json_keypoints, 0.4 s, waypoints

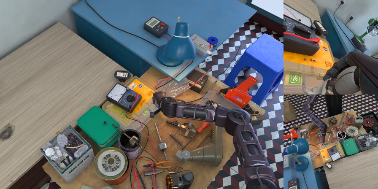R 612 -359 109, 15 -10 -98, 83 -53 18, 0, tips 12 38 102, 19 45 105, 3 45 104, -10 41 102, -23 43 92. Camera 246 240 1244, 33 -44 -84, -76 -65 4
{"arm": {"points": [594.6, -347.4, 227.5, 603.9, -353.8, 107.6, 620.5, -364.5, 111.2], "thumb": [12.2, 37.6, 102.2], "index": [18.6, 45.3, 105.1], "middle": [3.1, 45.1, 104.0], "ring": [-10.2, 41.4, 102.3], "little": [-23.5, 42.9, 92.0]}}

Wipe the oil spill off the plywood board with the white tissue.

{"arm": {"points": [593.4, -345.6, 222.6, 602.6, -351.4, 102.7, 619.7, -362.2, 106.3], "thumb": [14.3, 46.4, 98.4], "index": [17.4, 37.8, 102.2], "middle": [3.2, 43.6, 103.2], "ring": [-10.2, 42.2, 102.3], "little": [-23.3, 43.8, 92.0]}}
